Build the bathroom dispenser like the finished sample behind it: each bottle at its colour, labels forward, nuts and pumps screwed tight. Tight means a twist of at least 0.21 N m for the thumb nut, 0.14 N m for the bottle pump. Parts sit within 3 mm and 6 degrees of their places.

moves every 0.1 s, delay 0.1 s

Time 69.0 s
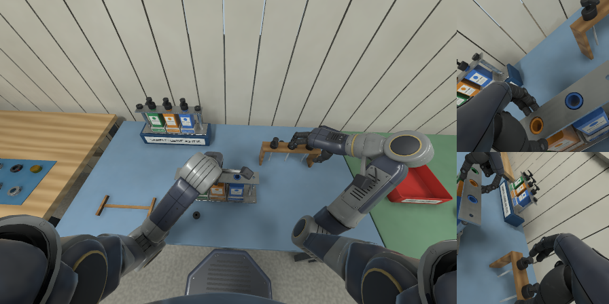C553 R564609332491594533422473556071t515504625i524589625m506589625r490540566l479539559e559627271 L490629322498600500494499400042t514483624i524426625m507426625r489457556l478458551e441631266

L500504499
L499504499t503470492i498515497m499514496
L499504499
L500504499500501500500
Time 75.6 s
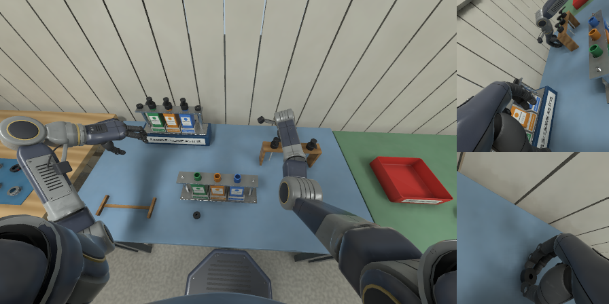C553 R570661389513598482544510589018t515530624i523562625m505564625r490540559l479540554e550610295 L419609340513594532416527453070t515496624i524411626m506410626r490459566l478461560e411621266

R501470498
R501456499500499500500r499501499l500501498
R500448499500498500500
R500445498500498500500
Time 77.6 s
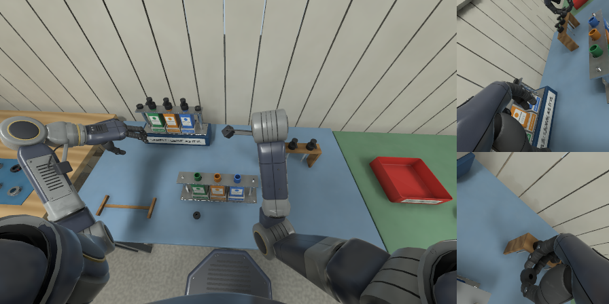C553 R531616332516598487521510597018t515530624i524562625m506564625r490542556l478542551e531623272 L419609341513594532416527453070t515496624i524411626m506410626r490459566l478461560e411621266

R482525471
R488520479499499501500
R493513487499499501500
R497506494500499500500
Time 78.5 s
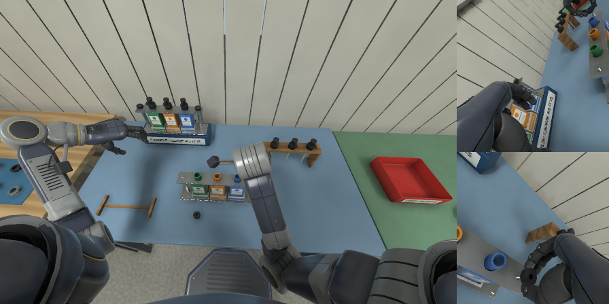C553 R523626320517598487517510598018t515530624i524562625m506564625r490542556l478542551e535630256 L419609341513594532416527453070t515496624i524411626m506410626r490459566l478461560e411621267

R500505499
R500506499
R501506499
R501506499
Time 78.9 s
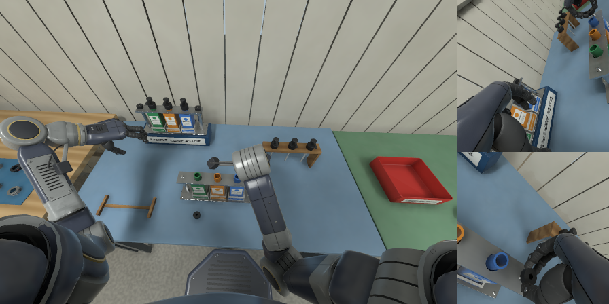C553 R523628320517598487517510598018t515530624i524562625m506564625r490542556l478542551e536630255 L419609341513594532416527453070t515496624i524411626m506410626r490459566l478461560e411621267

R501505499
hold
Rt502527490i498488496m500486494r500501500
R501501499t502524492i498490497m500488495
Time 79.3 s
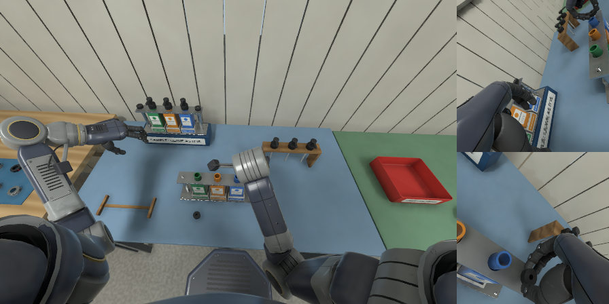C553 R523630320517598487517510598019t515529624i524561624m506563625r490543556l478542551e537631253 L419609341513594532416527453070t515496624i524411626m506410626r490459566l478461560e411621267

Rt502522492
Rt501518494i499492497m500491496
Rt500507498i500497499m500497499
Rt500499500i500501500m500501500
Rt500498500i500502500m500502500
Rt500497500i500503500m500503500
Rt500497500i500504500m500504500
hold
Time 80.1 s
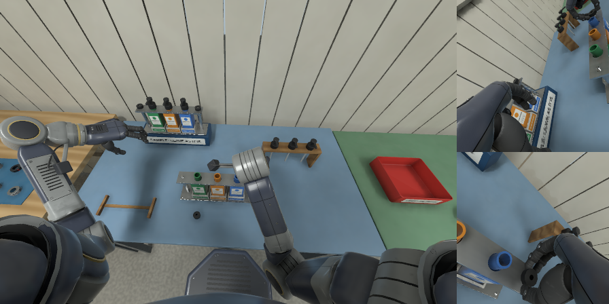C553 R523630320517598487517510598024t514526624i524564624m506566625r490543556l478542551e537631253 L419609341513594532416527453070t515496624i524411626m506410626r490459566l478461560e411621267

Rr500498502l500499502
R501499499501500501500i500502500r500498504l500499503
R502500498504500505500t501500500r500498507l501497504
R503501497507500509500i500502500l501498505
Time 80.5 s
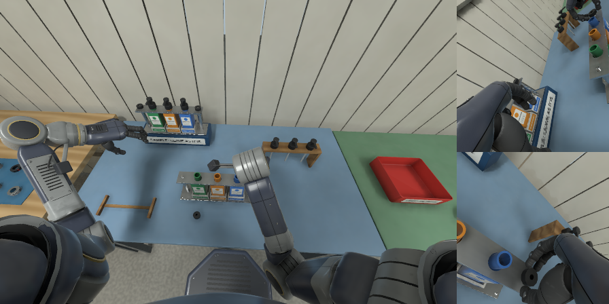C553 R523630320517598487517510598029t514524624i524567625m506569625r490541558l478541552e538631253 L419609341513594532416527453070t515496624i524411626m506410626r490459566l478461560e411621267

R504500497508500511500i500501501l500500503
R502500499508500511500i500501501r500500502l500500503
R492500508505500507500m501500500r500500502l500500503
R483500513r500500502l500500502
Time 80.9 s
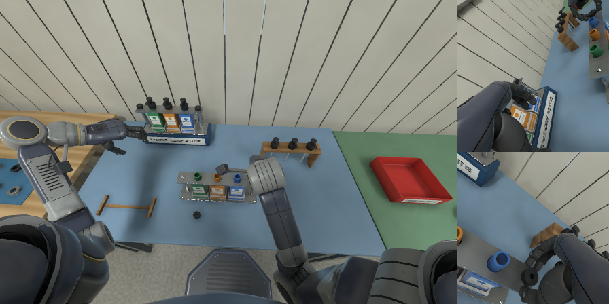C553 R523631320502600498516501599030t515524624i524569625m506569625r490541564l478540557e545633246 L419609341513594532416527454070t515496624i524411626m506410626r490459566l478461560e411621267

R482500496r500500502l500500502 L500500500
R489500476
R508499478
R527499490
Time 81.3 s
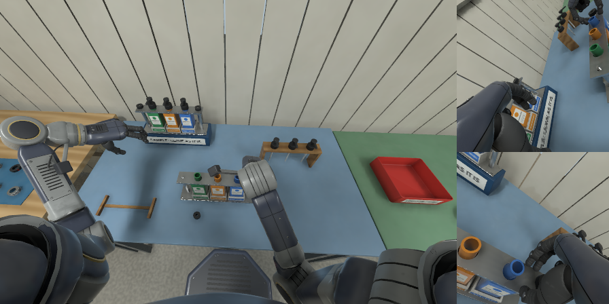C553 R516631318500600500516500599030t515524624i524569626m507569625r490540566l478539560e545633246 L419609341513594532416527453070t515496624i524411626m506410626r490459566l478461560e412621266

R537500494m499498500
R537502493m498491498
R524502507i498493499m498491498
R505500524i498491498m499498499
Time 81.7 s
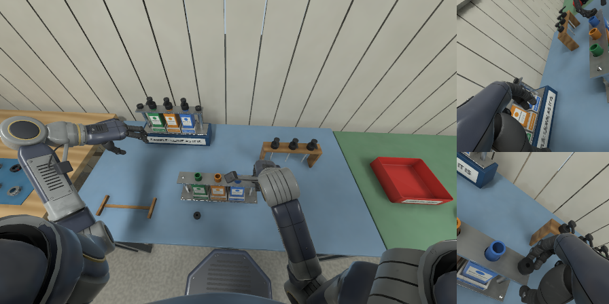C553 R529631316500600500516500599032t515524624i524572626m507569625r490540566l478539560e550634241 L420609341513594532416527453070t515496624i524411626m506410626r490459566l478461560e411621266

R478499524i500498499m500501500
R458500512
R462499490i500501501
R480499474t510511500
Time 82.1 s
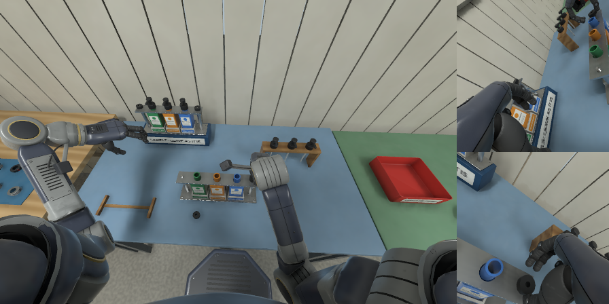C553 R521631324500600499516501599039t507515624i524568625m506569625r490540566l478539560e543633248 L419609341513594532416527453070t515496624i524411626m506410626r490459566l478461560e411621267

R507500478t502504500
R528500491t500501500
R537500494
R536501492m498491498
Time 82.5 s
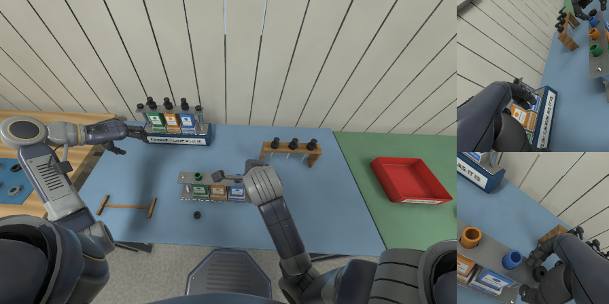C553 R521630317500600501515500599033t516525624i523569626m509577626r490540566l478539560e548633244 L420609341513594532416527453070t515496624i524411626m506410626r490459566l478461560e412621267

R524501506m498492498
R505500524i499491498m499498500
R478500525i500498499
R459500512m501502501
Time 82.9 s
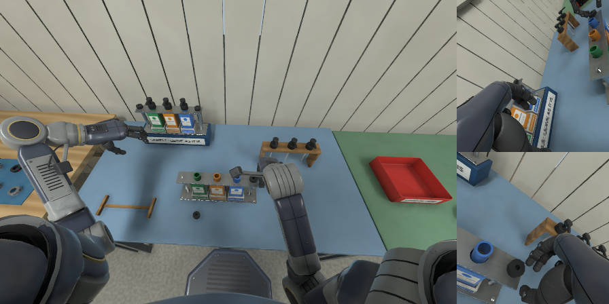C553 R529631321500600500516500599029t515525624i524569626m506568624r490540566l478539560e547634245 L419609341513594532416527454070t515496624i524411626m506410626r490459566l478461560e411621267

R462499489i500502500
R479500474t511511500
R507500479t503504500
R528500491t501501500
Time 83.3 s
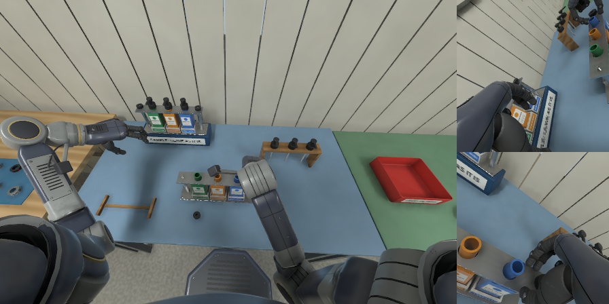C553 R516631319500600500516500599031t515524624i524569625m507569625r490540566l478539560e545633246 L419609341513594532416527453070t515496624i524411626m506410626r490459566l478461560e412621266

R537500493t499499500
R536501492m498491498
R523501507i498493499m498492498
R504500524i498491499m499498499
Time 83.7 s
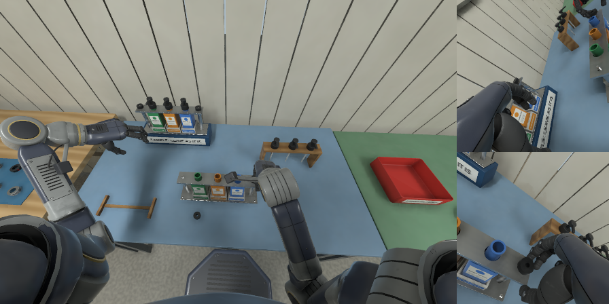C553 R528631315500600500516500599034t515524624i525576626m507571626r490540566l478539560e551634240 L420609341513594532416527453070t515496624i524411626m506410626r490459566l478461560e412621266

R478500525i500498500m500501500e474497521
R459500512
R462499489t506503500
R480499474t511511500
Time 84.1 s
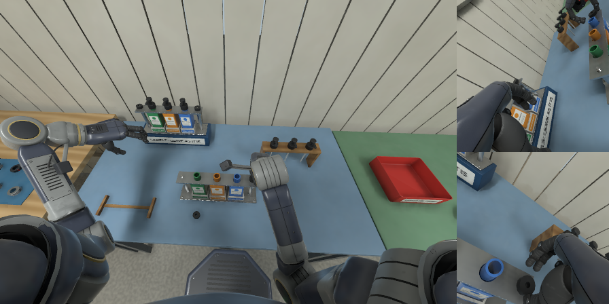C553 R518631323500600499516501599036t510518624i524569625m506569625r490540566l478539560e542633247 L419609341513594532416527453070t515496624i524411626m506410626r490459566l478461560e411621267

R507500478t503504500
R527500491t500501500
R537500494
R537501492t499499500m498491498
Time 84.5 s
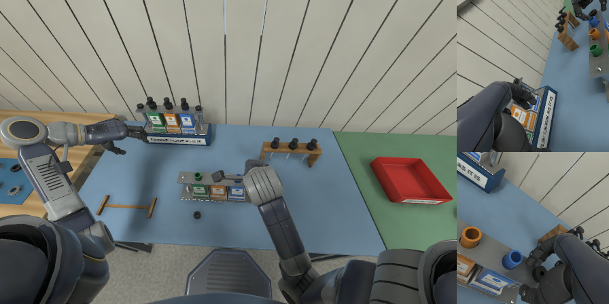C553 R521631317500600500515500599033t516525624i524569625m508577627r490540566l478539560e548633243 L420609341513594532416527453070t515496624i524411626m506410626r490459566l478461560e412621267

R524501506m499492498
R505500524i498491499m500498500
R478500525i499498500m500501500
R459500512
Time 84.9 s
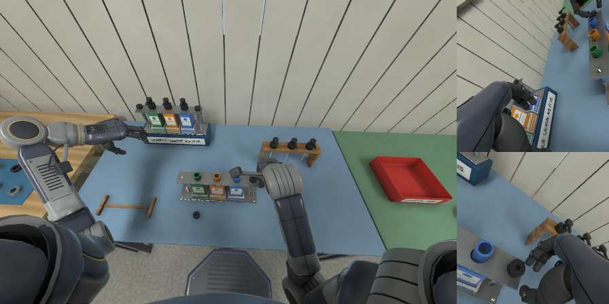C553 R529631321500600500516500599029t515524624i524569625m506568625r490540566l478539560e547633244 L419609341513594532416527454070t515496624i524411626m506410626r490459566l478461560e411621267

R462499489i500501500m500501500
R479499474t511511500
R507500478t503504500
R528500491
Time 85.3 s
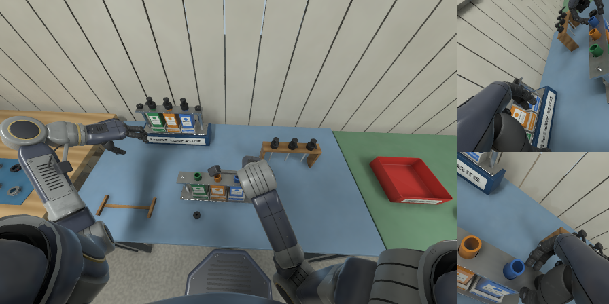C553 R517631317500600500516500599030t515524624i523569625m506569625r490540566l478539560e547633244 L420609341513594532416527453070t515496624i524411626m506410626r490459566l478461560e412621266

R537501494t499500500
R536501492m498491498
R524501506m499492498
R505500524i499492499m500498500
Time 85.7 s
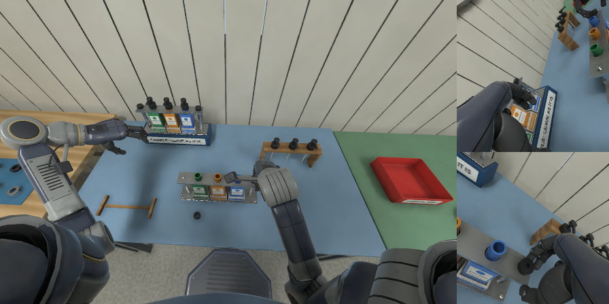C553 R529631316500600500516500599031t515525624i524572626m506569625r490540566l478539560e550634241 L420609341513594532416527454070t515496624i524411626m506410626r490459566l478461560e411621266

R478500525i500498500m500501501
R459500512
R462499489i500501500m500501500
R479499474t512511500
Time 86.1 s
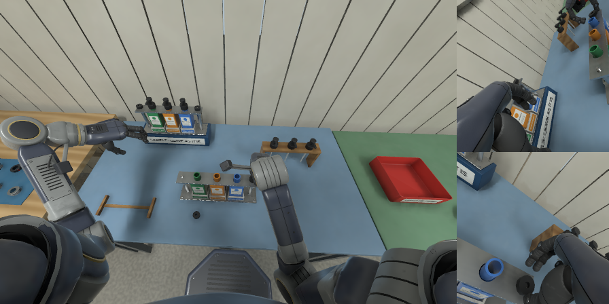C553 R519631323500600499516501599036t510518625i524569625m506569626r490540566l478539560e543633248 L419609341513594532416527453070t515496624i524411626m506410626r490459566l478461560e411621267

R507500478t504504500
R527500491t501501500
R537500493t499499500
R537501492m498491498
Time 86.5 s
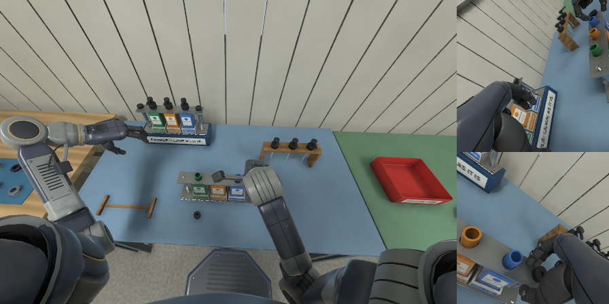C553 R521631317500600501515500599033t516525624i524569625m508577627r490540566l478539560e548634243 L420609341513594532416527453070t515496624i524411626m506410626r490459566l478461560e412621267

R524501507i498493499m499492498
R506500523i498491499m500498500
R488500515i500498500m500501500
R477500497
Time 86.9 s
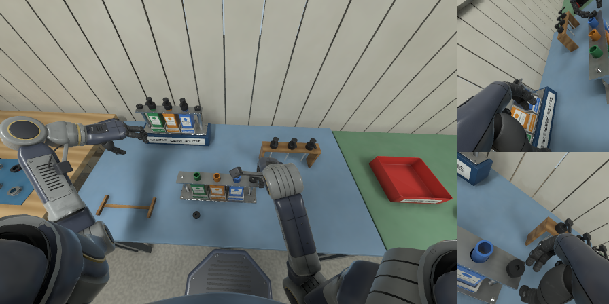C553 R529631321500600500516500599029t515524624i523569625m506568625r490540566l478539560e547634244 L419609341513594532416527454070t515496624i524411626m506410626r490459566l478461560e411621267

R484500491m500501500
Rt501501500i500501500
hold
hold
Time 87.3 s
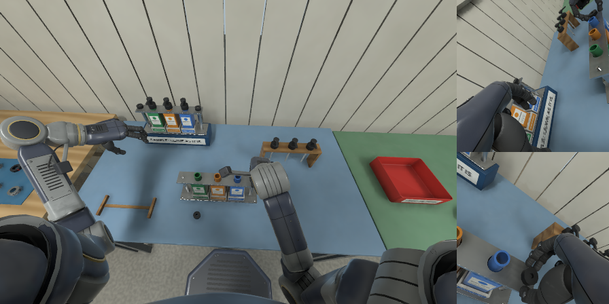C553 R523631320500600500516500599030t515524624i524569625m506569625r490540566l478539560e547633244 L419609341513594532416527454070t515496624i524411626m506410626r490459566l478461560e411621267

hold
hold
R490499508e487498506
R480499513
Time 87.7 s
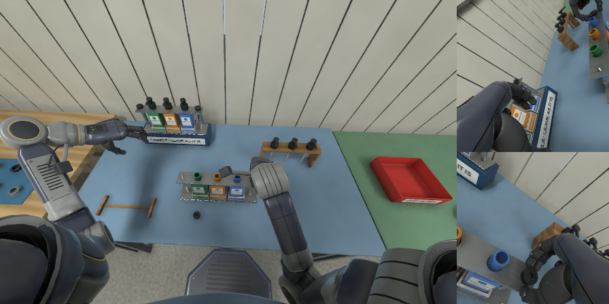C553 R523632320500600500516500599030t515524624i524569625m506569625r490540566l478539560e545633245 L419609341513594532416527453070t515496624i524411626m506410626r490459566l478461560e411621267

R481499498
R490500481
R510500482
R527500491
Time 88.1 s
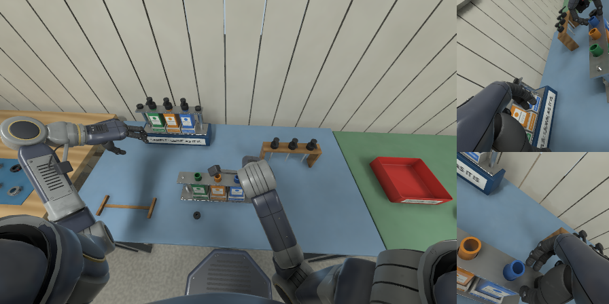C553 R517632318500600500516500599030t515524624i524569625m506569625r490540566l478539560e546633244 L419610341513594532416527453070t515496624i524411626m506410626r490459566l478461560e412621266

R535500493
R535500493m498493499
R522501506i499495499
R503500520i499494499m500499500
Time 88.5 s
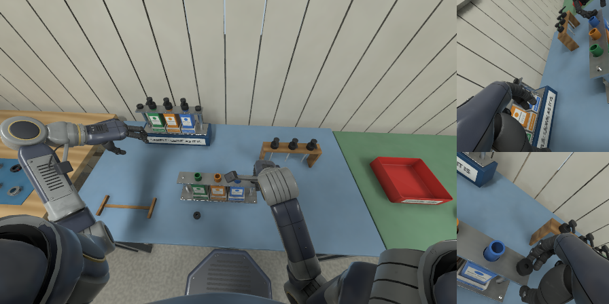C553 R528631316500600500516500599033t515524624i524574626m506570625r490540566l478539560e551634240 L420609341513594532416527453070t515496624i524411626m506410626r490459566l478461560e412621266

R477500520i500499500
R459500510
R464499493m500501500
R482499480t508508499
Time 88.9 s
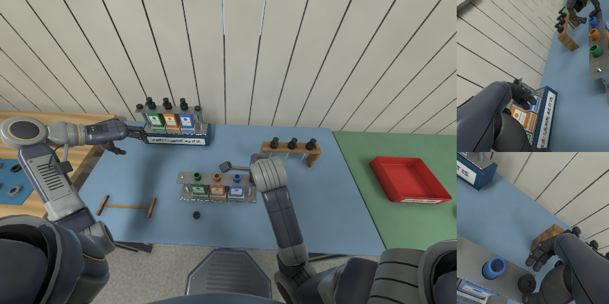C553 R521632323500600499516501599037t509517625i524569625m506569625r490540566l478539560e543633247 L419609341513594532416527453070t515496624i524411626m506410626r490459566l478461560e411621267

R508499482t502503500
R527499491t500501500
R535500493
R534501493m499493498
